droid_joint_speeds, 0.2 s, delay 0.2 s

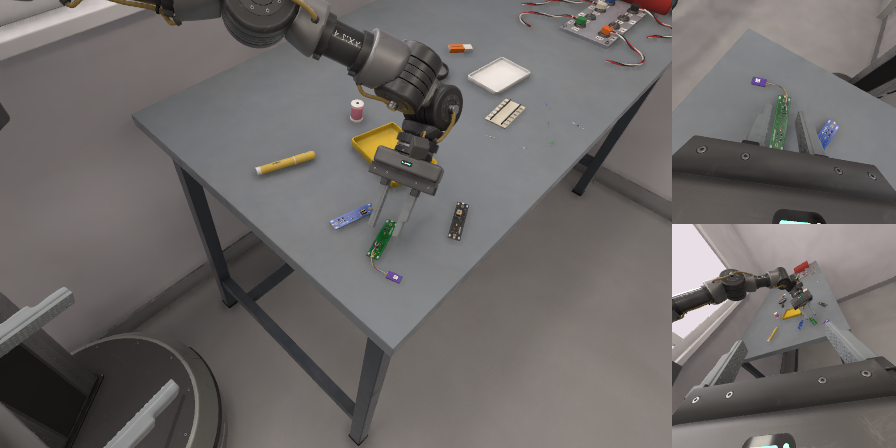R joints 24 56 -33 143 -28 -11 -94, 407 -113 264, 41 90 -15, 85 -44 -28, 110. L joints 80 17 -135 28 -29 78 -151, 640 236 40, -24 -67 -71, -94 34 0, 34. Torso joints 789. Camera 604 -236 618, -6 62 -78, 99 13 2

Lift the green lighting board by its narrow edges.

[0.00, 0.00, 0.00, 0.00, 0.00, 0.00, 0.00, 0.00, -0.13, -0.07, -0.05, -0.21, 0.18, 0.09, 0.11, 0.69, 0.000]
